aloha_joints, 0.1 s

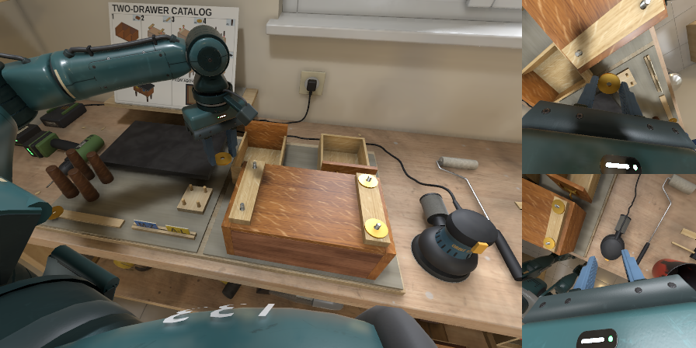R joints 105 49 -89 88 103 -85 -11, 534 -226 312, 18 24 -95, 79 -61 0, 44. L joints 89 63 -84 111 91 -95 -72, 423 286 202, 0 0 -100, -87 50 0, 39. Torso joints 492. Base. Head 26 45. Camera 102 36 543, 63 31 -71, 44 -90 0
[1.548, 1.095, -1.468, 1.938, 1.591, -1.654, -1.249, 0.35, 1.832, 0.855, -1.559, 1.542, 1.804, -1.488, -0.199, 0.40, 0.492, 0.000, 0.000, 0.000, 0.455, 0.787]

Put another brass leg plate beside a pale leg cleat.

[1.566, 0.941, -1.454, 1.850, 1.599, -1.680, -1.182, 0.00, 1.831, 0.856, -1.559, 1.544, 1.804, -1.487, -0.199, 0.40, 0.493, 0.000, 0.000, 0.000, 0.455, 0.787]
